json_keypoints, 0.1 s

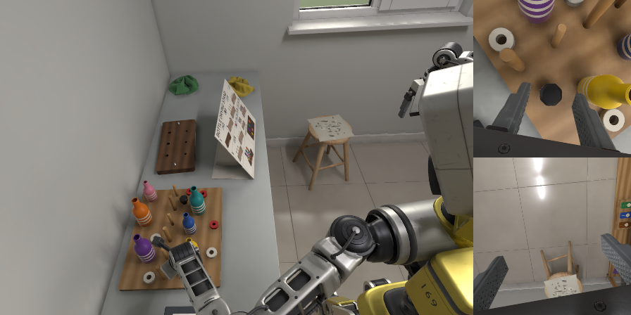R 498 -238 362, 0 0 -100, 0 100 0, 110. L 208 656 102, 33 25 -91, 60 -80 0, 50. Base. Camera -206 476 1003, 69 -6 -73, -14 -99 -5
{"right": {"points": [498.0, -238.2, 481.7, 497.9, -303.3, 361.7, 497.9, -173.3, 361.7]}, "left": {"points": [168.1, 626.8, 211.5, 229.1, 628.4, 102.4, 186.9, 684.3, 102.1]}, "base": [0.0, 0.0, 0.000]}

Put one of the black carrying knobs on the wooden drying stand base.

{"right": {"points": [498.0, -238.3, 482.1, 498.0, -303.3, 362.1, 498.0, -173.3, 362.1]}, "left": {"points": [168.1, 626.5, 198.4, 229.1, 628.4, 89.4, 186.9, 684.2, 89.1]}, "base": [-0.3, 0.1, 0.000]}
